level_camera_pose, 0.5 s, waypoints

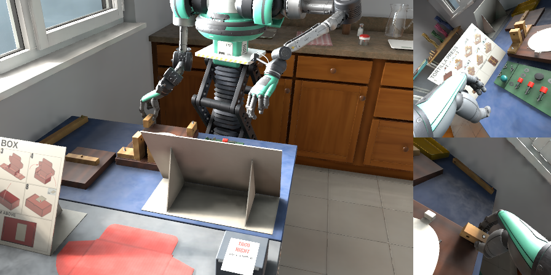R -246 719 1563, -3 100 -3, -95 -2 31, 19, tips 15 29 124, 24 62 126, 7 62 125, -10 42 56, -22 42 51. L 183 574 1293, 1 100 0, 68 0 74, 35, tips 15 -22 124, 24 -71 125, 6 -72 126, -10 -40 66, -21 -39 60. Base. Camera 1542, 0 46 89, 100 0 0
R439680641497600497405498531019t500500500i500500500m500500500r500500500l500500500 L546644573501600500568500574035t500500500i500500500m500500500r500500500l500500500 B500500500

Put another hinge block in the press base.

R439683641497600497405498531004t502521493i498490497m499490496r500499501l501500500
